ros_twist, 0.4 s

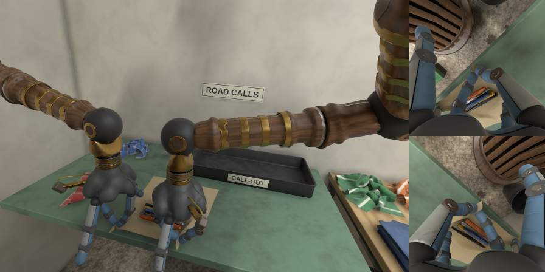R 331 -51 43, 0 1 -100, -1 100 1, 0, tips 0 -11 175, 116 0 176, -1 8 173, -115 0 177. L 332 136 42, 0 0 -100, 0 100 0, 0, tips 0 9 180, 123 0 175, 0 -10 180, -124 0 174. Base. Camera -42 -196 485, 90 22 -36, 26 -96 6

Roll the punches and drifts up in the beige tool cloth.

right_twist: {linear: {x: 0.028, y: 0.001, z: 0.045}, angular: {x: 0.00, y: 0.00, z: 0.00}}
right_gripper: {position: 0.000}
right_thumb: {thumb_x: 0.000, thumb_y: 0.000, thumb_z: 0.000}
right_index: {index_x: 0.000, index_y: 0.000, index_z: 0.000}
right_middle: {middle_x: 0.000, middle_y: 0.000, middle_z: 0.000}
right_ring: {ring_x: 0.000, ring_y: 0.000, ring_z: 0.000}
left_twist: {linear: {x: 0.031, y: 0.001, z: 0.047}, angular: {x: 0.00, y: 0.00, z: 0.00}}
left_gripper: {position: 0.000}
left_thumb: {thumb_x: 0.000, thumb_y: 0.000, thumb_z: 0.000}
left_index: {index_x: 0.000, index_y: 0.000, index_z: 0.000}
left_middle: {middle_x: 0.000, middle_y: 0.000, middle_z: 0.000}
left_ring: {ring_x: 0.000, ring_y: 0.000, ring_z: 0.000}
cmd_vel: {linear: {x: 0.000, y: 0.000}, angular: {z: 0.000}}
